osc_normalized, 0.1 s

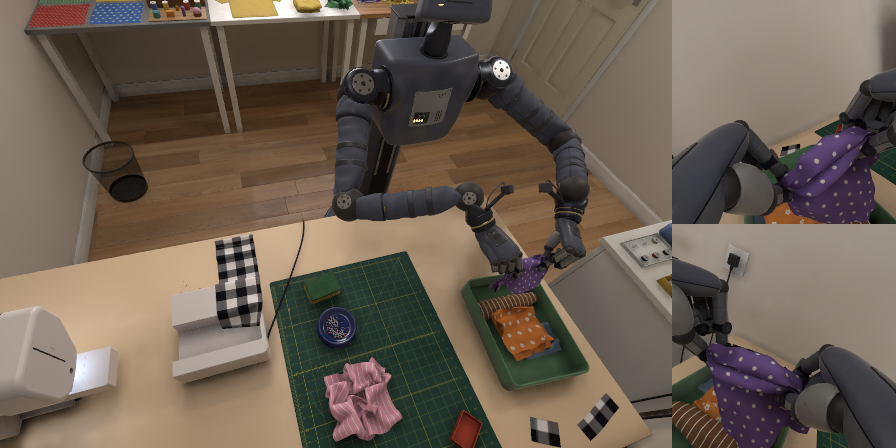R 626 23 945, 33 31 -89, 92 7 37, 0, tips 17 58 120, 15 72 125, 6 45 63, -10 43 56, -22 42 51. L 646 117 951, 26 -49 -83, -91 16 -38, 0, tips 7 -40 125, 18 -50 125, 6 -45 62, -10 -43 56, -22 -42 51. Base. Camera 874 -573 1677, -54 23 -81, 28 96 8

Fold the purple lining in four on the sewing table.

[-0.061, -0.004, 0.001, -0.004, 0.026, -0.001, 1.00, 0.000, 0.000, 0.000, 0.000, 0.000, 0.000, 0.000, 0.000, 0.000, 0.000, 0.000, 0.000, 0.000, 0.000, 0.000, -0.060, -0.006, 0.000, -0.009, 0.032, -0.005, 1.00, -0.003, 0.017, 0.007, -0.006, -0.012, 0.006, 0.000, 0.000, 0.000, 0.000, 0.000, 0.000, 0.000, 0.000, 0.000, 0.000, 0.000, 0.000]
